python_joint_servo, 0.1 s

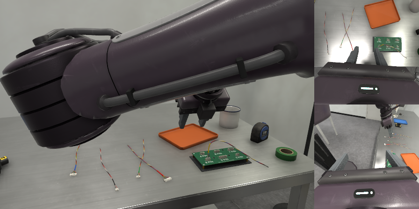R joints 74 69 -75 110 -53 52 -146, 407 -112 272, -25 88 -40, 93 33 15, 110. L joints 46 61 -45 124 -81 -42 -44, 505 237 167, 58 1 -82, 2 -100 0, 45. Torso joints 737. Camera -41 435 393, 94 -18 -29, -19 -98 0
right.servo_j([1.298, 1.209, -1.314, 1.926, -0.925, 0.909, -2.555])
right.gripper.move(0.110)
left.servo_j([0.811, 1.059, -0.792, 2.157, -1.406, -0.733, -0.764])
left.gripper.move(0.045)
torso.move(0.737)

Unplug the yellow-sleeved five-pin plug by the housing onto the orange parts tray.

right.servo_j([1.296, 1.210, -1.314, 1.927, -0.923, 0.908, -2.556])
left.servo_j([0.955, 0.928, -1.023, 2.072, -1.416, -0.803, -0.639])
torso.move(0.738)
